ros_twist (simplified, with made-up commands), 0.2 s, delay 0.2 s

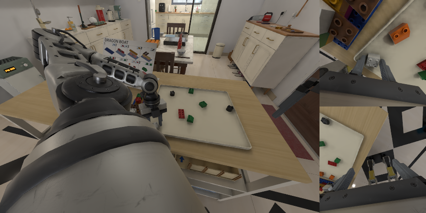R 402 27 263, 0 0 -100, 0 -100 0, 110. L 204 350 25, -3 -21 -98, 99 -13 0, 42. Base. Head 62 44. Camera 79 72 446, 34 63 -70, 88 -47 0

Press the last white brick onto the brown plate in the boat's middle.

right_twist: {linear: {x: 0.000, y: 0.000, z: 0.000}, angular: {x: 0.00, y: 0.00, z: 0.00}}
right_gripper: {position: 0.110}
left_twist: {linear: {x: 0.000, y: 0.000, z: 0.000}, angular: {x: 0.00, y: 0.00, z: 0.00}}
left_gripper: {position: 0.000}
cmd_vel: {linear: {x: 0.000, y: 0.000}, angular: {z: 0.00}}
head: {pan: 0.00, tilt: 0.00}
